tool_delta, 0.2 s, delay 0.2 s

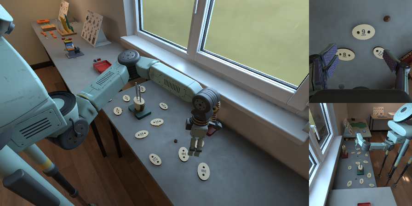R 173 573 392, 0 100 0, 13 0 99, 96. Base. Camera 697, 1 66 75, 100 -1 0

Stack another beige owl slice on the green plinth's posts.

R438443553500499515500 B500500500
